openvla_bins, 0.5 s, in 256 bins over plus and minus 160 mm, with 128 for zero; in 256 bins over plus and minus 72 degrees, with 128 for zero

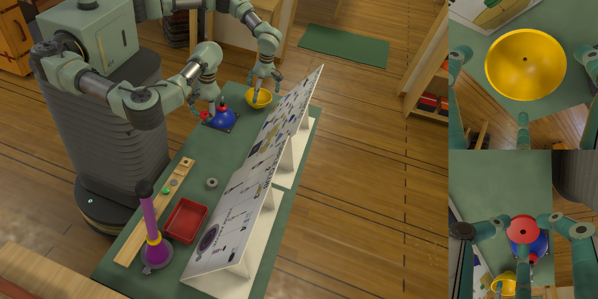R -68 -129 1149, -7 68 73, -46 -67 58, 36, tips 0 -26 147, 23 13 146, -22 13 147. L 155 -255 1375, -7 67 74, -38 66 -64, 133, tips 0 75 146, 64 -37 147, -64 -37 147. Base. Camera 915, 7 -67 -74

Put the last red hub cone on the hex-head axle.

166 61 169 128 128 128 38 128 128 128 128 128 128 128 128 128 128 128 128 128 128 128 239 128 128 128 128 128 128 128 128 128 128 128 128
